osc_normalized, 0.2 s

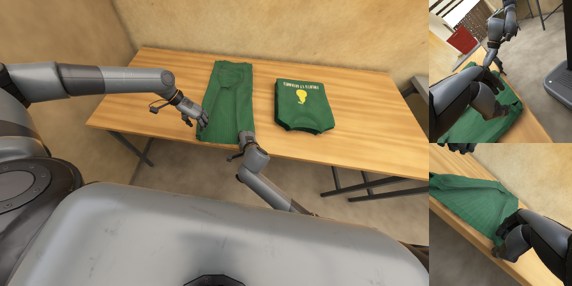R 457 -67 20, 22 3 -97, 97 11 23, 27, tips 17 23 124, 25 66 125, 6 67 125, -14 65 121. L 464 148 112, -1 -8 -100, 14 99 -9, 35, tips 16 -21 123, 26 -73 125, 6 -73 124, -15 -73 121. Base. Head 9 62. Camera 113 10 641, 46 7 -88, 16 -99 0

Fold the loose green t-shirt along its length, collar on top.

[0.000, 0.000, 0.000, 0.000, 0.000, 0.000, 0.51, 0.000, 0.000, 0.000, -0.001, -0.016, 0.000, 0.000, -0.016, 0.000, 0.002, -0.020, 0.000, 0.000, 0.000, 0.000, 0.000, 0.000, 0.000, 0.26, 0.000, 0.000, 0.000, 0.000, 0.000, 0.000, 0.000, 0.000, 0.000, 0.000, 0.000, 0.000, 0.000, 0.000, 0.000, 0.000, 0.000]
